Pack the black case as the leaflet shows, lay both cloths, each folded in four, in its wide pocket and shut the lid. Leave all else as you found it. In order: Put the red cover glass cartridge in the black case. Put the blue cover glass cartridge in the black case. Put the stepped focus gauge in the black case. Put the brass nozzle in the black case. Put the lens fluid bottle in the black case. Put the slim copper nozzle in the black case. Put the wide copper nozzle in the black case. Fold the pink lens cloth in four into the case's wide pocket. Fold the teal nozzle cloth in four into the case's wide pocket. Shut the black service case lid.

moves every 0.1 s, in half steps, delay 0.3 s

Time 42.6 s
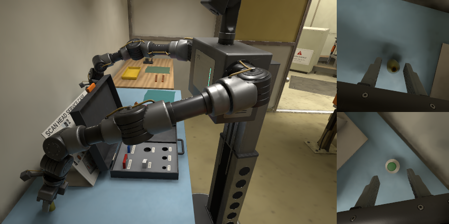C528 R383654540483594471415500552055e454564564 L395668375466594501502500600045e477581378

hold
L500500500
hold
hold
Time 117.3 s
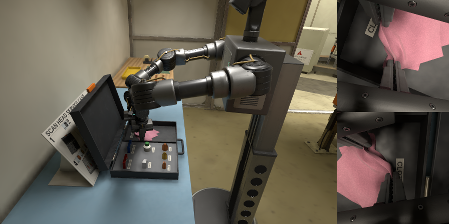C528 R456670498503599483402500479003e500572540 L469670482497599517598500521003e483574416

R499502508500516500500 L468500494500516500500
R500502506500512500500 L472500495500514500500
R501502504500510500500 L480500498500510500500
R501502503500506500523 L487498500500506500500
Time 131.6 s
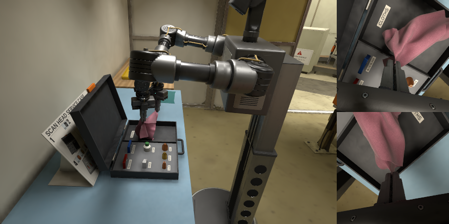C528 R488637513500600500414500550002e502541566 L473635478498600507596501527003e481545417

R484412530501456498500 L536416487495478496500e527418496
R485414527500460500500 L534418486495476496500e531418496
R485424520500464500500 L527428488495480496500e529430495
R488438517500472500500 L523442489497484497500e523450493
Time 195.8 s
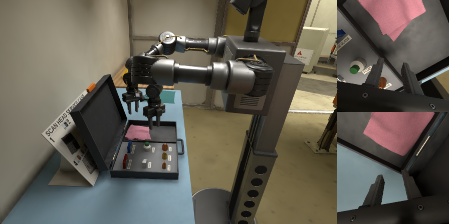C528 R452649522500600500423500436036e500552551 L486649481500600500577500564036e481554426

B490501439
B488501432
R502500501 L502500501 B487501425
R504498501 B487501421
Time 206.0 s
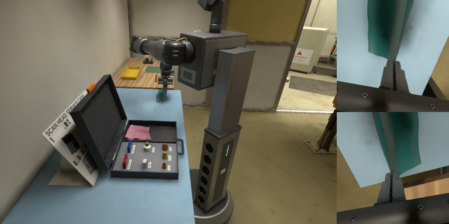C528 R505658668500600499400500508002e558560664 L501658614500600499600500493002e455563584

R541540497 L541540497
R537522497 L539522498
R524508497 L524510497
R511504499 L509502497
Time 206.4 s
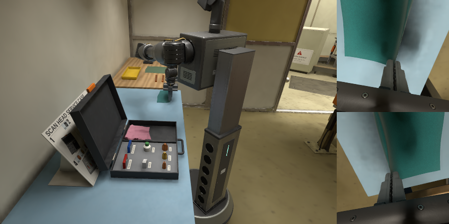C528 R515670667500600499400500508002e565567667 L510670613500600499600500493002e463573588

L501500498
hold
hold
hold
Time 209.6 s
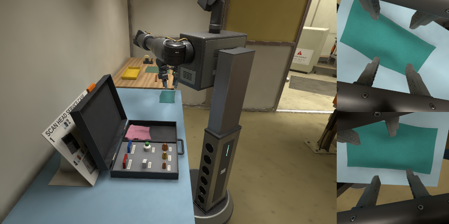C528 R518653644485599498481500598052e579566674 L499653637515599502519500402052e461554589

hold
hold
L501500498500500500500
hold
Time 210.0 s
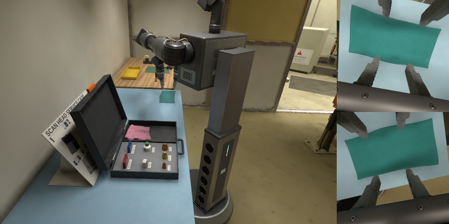C528 R517652640482598502507499600052e576566672 L494653642517598499493500400052e465553590

R499516502 L504518501
R497546508498500499500 L508548507
R495576509 L510576508
R496590511 L508588507
R496582505 L504582506e524576504
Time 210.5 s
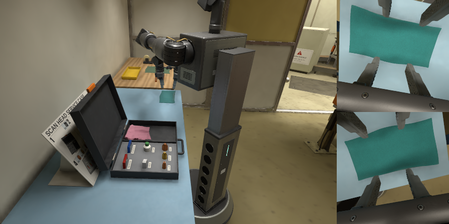C528 R517653640483598502507499600052e575567672 L494653642517598499493500400052e465553591

R499562502 L504562501e518566502
R501536498 L501536498e509542497
R501514498
hold
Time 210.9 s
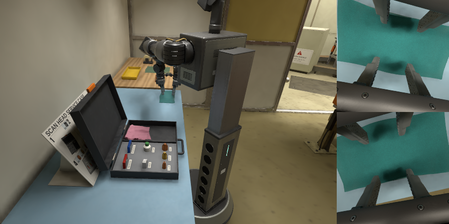C528 R516670642483599501507500600052e576578670 L496670643518598498492500400052e471567592

L500506500
hold
hold
hold
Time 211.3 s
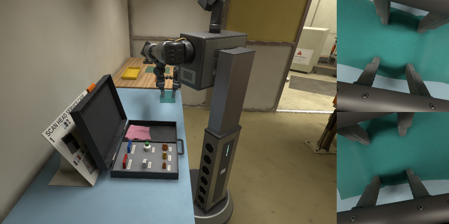C528 R516674642483599501507500600052e576581669 L496674643517598499493500400052e472572592

hold
R500504500
R500504500500500500490 L500504500500500500490
R500504500500500500490 L498504499500500500490
R499504502498500499490 L498504499500500500490
R499504502498500499490
R499506502500500500490 L500504500500500500490
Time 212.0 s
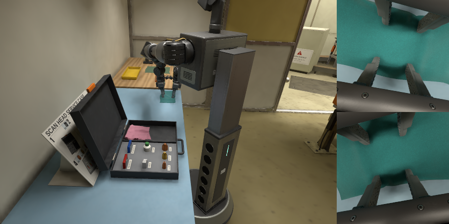C528 R516674641483598501507500600043e576581669 L496674643517599499493500400052e472572592

R500504500500500500490 L500504500500500500490
R500504500500500500490 L500504500500500500490
R502506501500500500490
R502506501500500500490 L500504500500500500490
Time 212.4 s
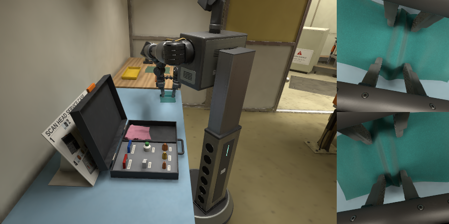C528 R516674642482598501507500600024e576582669 L496674643517599499493500400043e472572592

R502504501500500500493 L500504500500500500490
R500506500500500500494 L498504499498500499490
R500506500 L498504499498500499490
L498504499500500500493
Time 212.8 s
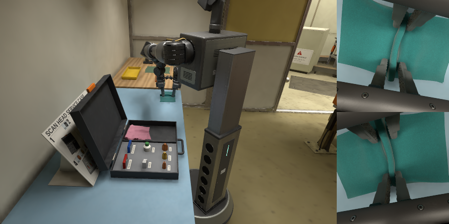C528 R516674642482598501507500600009e576582669 L496674643517599499493500400023e472572592

R500504500 L498504499500500500493
L497504501500500500495
L498504499500500500495
R502506501 L498506499
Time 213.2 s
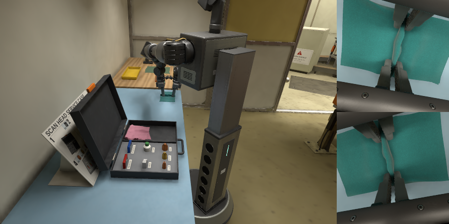C528 R516674642482598501507500600008e576582669 L496674643517599499493500400009e472572592

hold
R502506501499500497500
L498504499500500500490
hold
hold
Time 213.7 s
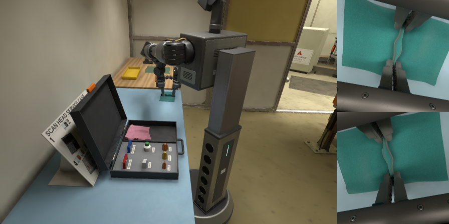C528 R516674642482598501507500600006e576582669 L497673643517598499492500400004e472572592

hold
hold
hold
R502504501
hold
R502506501
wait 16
L496506501
hold
hold
L496504501
hold
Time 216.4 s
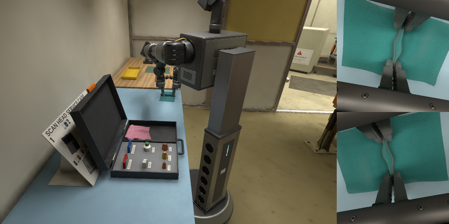C528 R516674642482598501507500600006e576582669 L497673643518598499492500400004e471572592

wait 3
R502478501 L498478499
R500446500501500498500 L498448499499498502500
R497416501503500499490 L497418503
R499404502501498498500 L497402501
R496398507500494500500 L495396503498494499500
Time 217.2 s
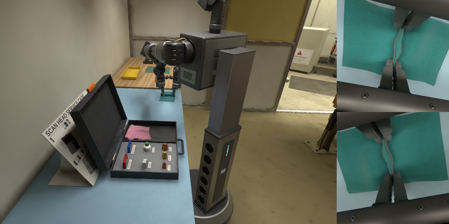C528 R516673642483598501507501600006e576581670 L497672643518598499492500400004e471571592

R489398515500488500500e495410509 L489398509498488499500
R480404527501480498500e492396506 L480402516498480499500
R473414537499476497500e494408500 L472412520500476500500
R471434537498474499500 L473432518500474500500
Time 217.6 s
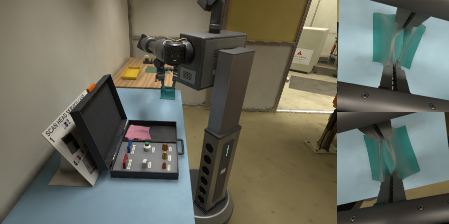C528 R515654643482598501506500600003e576569672 L496654644517599499494500400004e466559591

R475452532500478500500 L477452518500478500500
R487478519500486500500 L488478511
L496490505500494500500
L500500500499498502500
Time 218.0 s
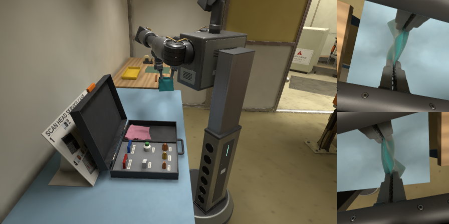C528 R510637649483599498490500600003e575552673 L491637647517598502510500400004e463548589

hold
hold
hold
hold
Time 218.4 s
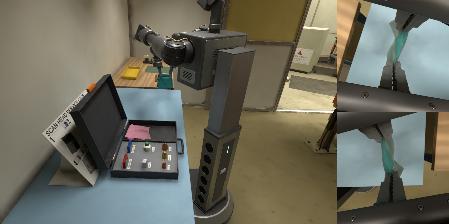C528 R509634652483599497484500599003e575550673 L490634649517599502516500401004e464546589

hold
hold
B499500504
B498500512
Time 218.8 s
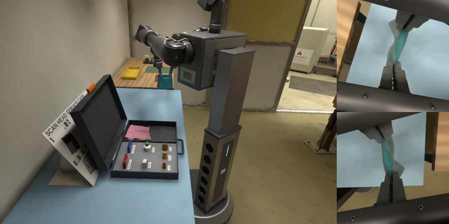C528 R508634651483599497484500599003e575550673 L490634649516599502516500401004e464546589

B496500522
R497498497 B494500531
B491500540
L497498495 B490500548
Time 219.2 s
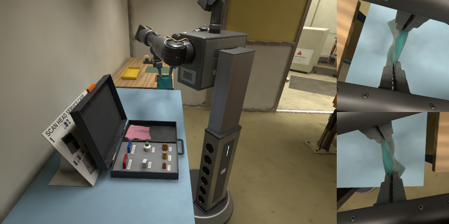C528 R507634651483599497483500599003e574550672 L489634648516599502517500401004e463546588

B488499556
B487499563
R499500497 L499500497 B486499569
L499500497 B485499573
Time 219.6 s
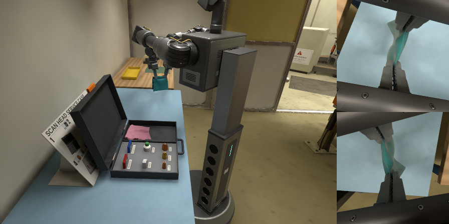C528 R497634641484599495473500596003e561550669 L479634636516599504527500404004e460546574

B483499579
B482499583
B482499586
B482499587
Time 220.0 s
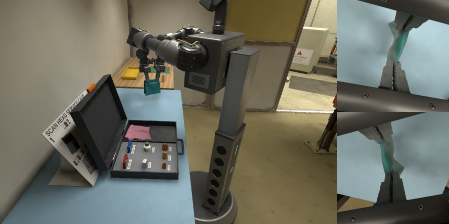C528 R481634620485599492455500589003e538550661 L464634612515599507545500411004e458546547

B482498587
L500500500 B482498588
B482498587
B483498583
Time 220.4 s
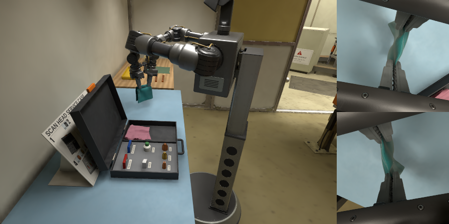C528 R468634591487599489435500576003e514550644 L453634579513599511565500424004e462546515

B483499580
B484499574
B485499570
B487499565
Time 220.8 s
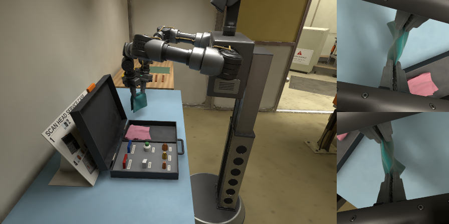C528 R461634558491599486418500558003e493550621 L450634543510599514582500442004e475546483

L499500502 B488499559
B489499551
B491499542
B493499533
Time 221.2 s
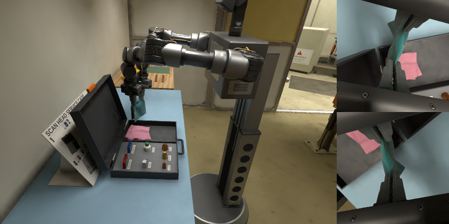C528 R463634532493599484408500540003e481550599 L455634514507599515592500460004e491546460

R501500504 L501500504 B495499525
L499500504 B497500515
R499500504 L499500504 B499500506
R499500504
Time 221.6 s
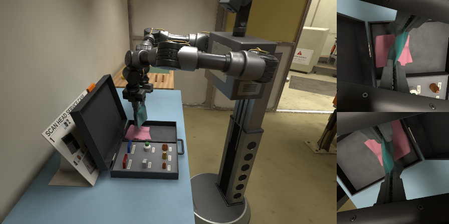C528 R466634515495599484404500528003e475550584 L461634497505599516596500472004e503546448

hold
hold
hold
hold
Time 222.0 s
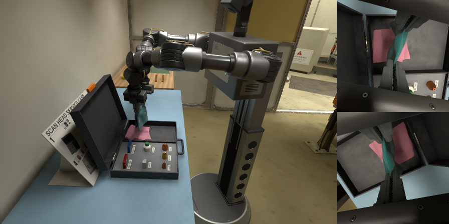C528 R467634512496599484403500525003e474550581 L462634494505599516597500475004e506546446

hold
hold
R472500489500482500500 L485500489500482500500
R448504479500466500500 L470506477502468501500
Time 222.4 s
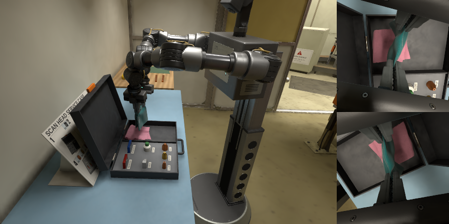C528 R467634512496599483403500525003e474550581 L462634494504599516597500475004e506546446

R447528474500464500500 L471532472502464501500
R471558478499474502500 L489558477502472501500
R515570488499486502500 L525568487500484500500
R556564497 L558562496
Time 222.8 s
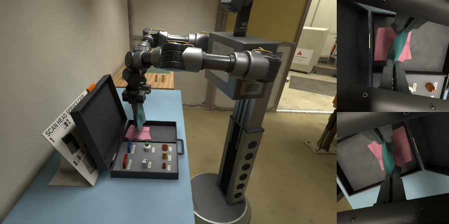C528 R462634510498599483401501514003e474549579 L459634492503599517599500485004e506548445

R579556503 L578556500
R582556500e502538501 L582556500
R575556497 L574556499
R570558498 L568558497
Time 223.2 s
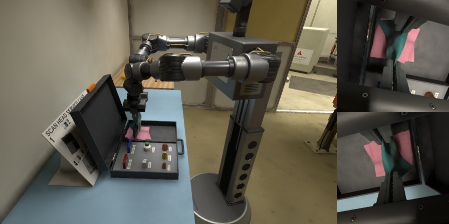C528 R463646507500599483400500502003e474557575 L462646489501598517600500498004e506556439

R566558499 L566556499
R567556501 L568554499e510534476
R570546500 L570546500
R571536501 L570536498
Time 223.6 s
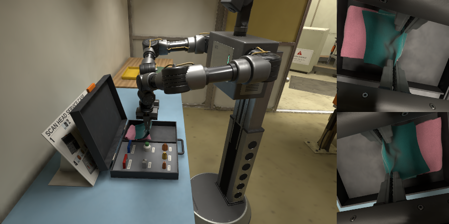C528 R478658507499599483400500503003e475566575 L478658488500598517600500498004e509565430

R566524499e506522481 L566524499
R561518499 L562520497
R556512497 L557512500
R549508499 L549506499
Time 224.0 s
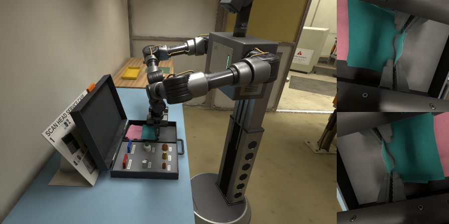C528 R492667507499598483400500503003e476575572 L491667488500598517600500498004e511572425

R531504502 L528502499
L511502499
hold
hold
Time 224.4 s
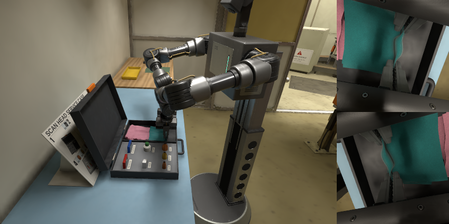C528 R503670506499598483400500503003e478578568 L503670488500598518600500498004e513575422

hold
hold
R500500500 L500500500
hold
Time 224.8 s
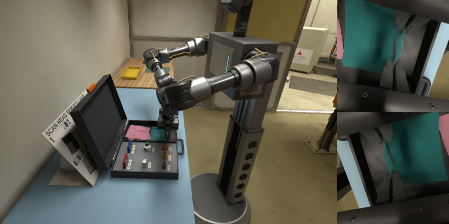C528 R505670506499598483400500502003e478579568 L504670488500598517600500498004e513575421

hold
hold
R500500500
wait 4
R500500500
hold
hold
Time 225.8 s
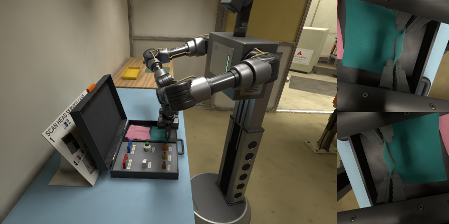C528 R505669506500598483400500503003e478578568 L504670488500598517600500498004e513575421

hold
R500500500500500500519 L500500500500500500518
hold
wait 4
R506498500 L506496500
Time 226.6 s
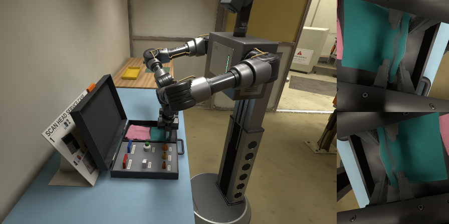C528 R505669506499599483400500503022e478578568 L504670488500598517600500498022e513575421

R518492502500498500500 L521488501
R525476502 L527470501
R516454501 L517448499
R499434504 L499428497498502499500
R481420513503500499500 L480414498496506499500
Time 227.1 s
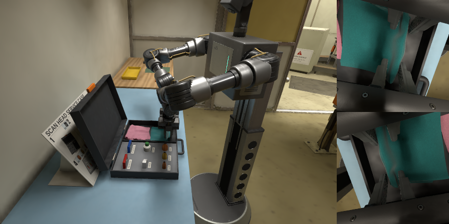C528 R506669506500598483400500502022e478578567 L506669488501598517600500498022e513575421

R470424532504500499500 L464406494494514500500
R468446563509500499500 L449406487487528502500e487402525
R474472592511500499540e491458571 L443410481480542504540e486396542
R477490608513500500540e496462577 L442416479475550504540e491382560
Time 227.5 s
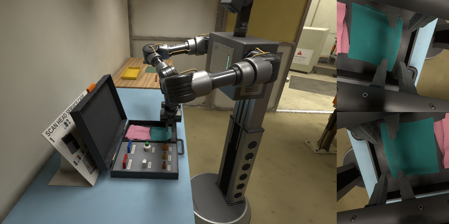C528 R507657507500599483400500502022e476569567 L507656487501599517600500496022e512565420

R477498613515500501540e499456573 L441420476474554508540e498384563
R479502609515500499540e503466573 L439422474473554510540e505402554
R482500597513500498540e506476571 L438422471477554513540e510418546
R487500578511500499528 L435422472478554516540e515428532
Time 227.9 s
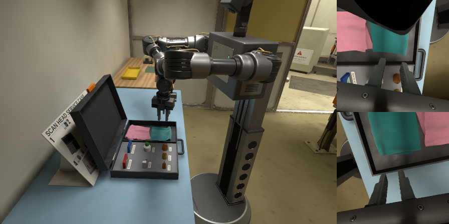C528 R501649524500599490400500502023e474559580 L496637484501600504596500471037e510545427

R491498554508500501500 L435422474479554518530e518430527
R494500525 L434422476481554519500
R497500508 L434420476483554520500
L434420476486554523500
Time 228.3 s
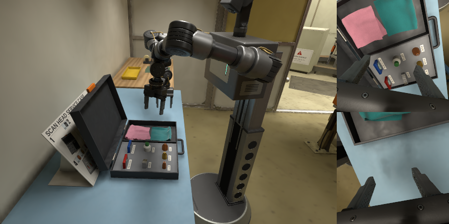C528 R498649543501600498400501502080e475554594 L483622479491599489578500437095e512526436

L434420478488554523500
L435420481489554526500
L432420484491554527500
L427424486495552528500
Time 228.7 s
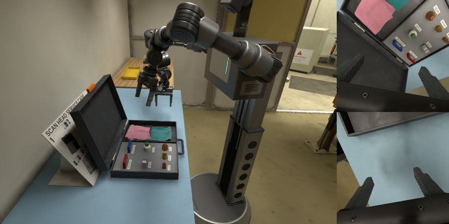C528 R497649547500600500400500502080e476554597 L470606474472595485549500413110e516514437

L413432488496544530500
L399454492498530531500
R500500500 L387476496499516529500
L382490501501506530500
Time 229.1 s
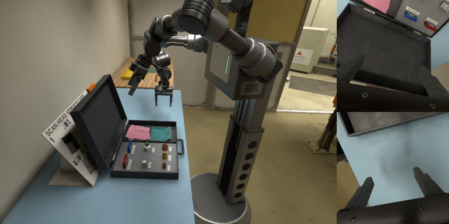C528 R497649547500600500400500502080e476554597 L456589471451587494513500401110e522507429

L391496504501502528500
L413500503501500523500
L441500501501500515500
L470500501501500509500
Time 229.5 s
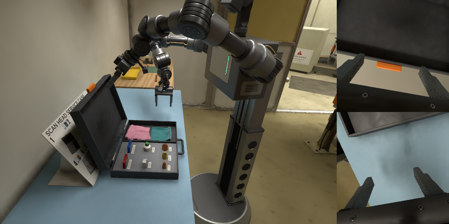C528 R497649547500600500400500502080e476554597 L434583470434575501498500400110e520512427

hold
hold
hold
hold
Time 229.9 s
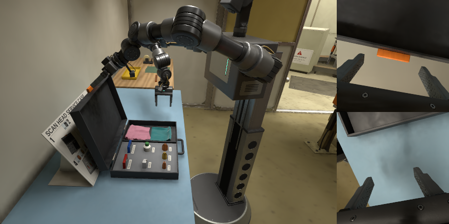C528 R497649547500600500400500502080e476554597 L420582470426567502498500400110e516518430

L479520499
L459538497
L452548499
L460538499
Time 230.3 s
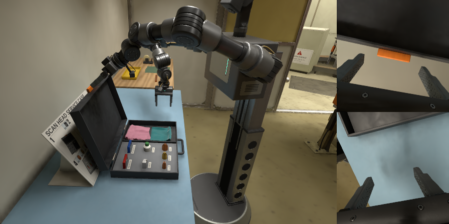C528 R497649547500600500400500502080e476554597 L420582470426567502498500400110e516518430

L478522501500498500500
L494504500
L501502498500500500460
L501502498500500500460
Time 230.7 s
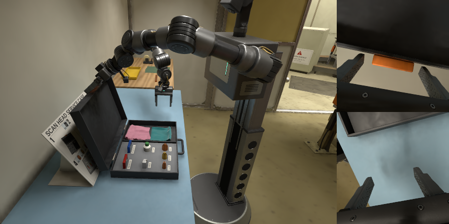C528 R497649547500600500400500502080e476554597 L412590470426567502498500400110e512526434

L500502500500500500460
L499502502500500500460
L502502501500500500460
L502502501501500498490
